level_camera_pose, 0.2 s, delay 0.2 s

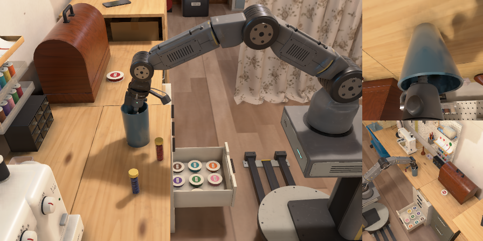R -164 627 864, -22 97 4, 2 4 -100, 0. Base. Camera 1470, -1 60 80, 100 1 0
R459657466478597504502504400000 B500500500

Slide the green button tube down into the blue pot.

R459658466478597504502505400040
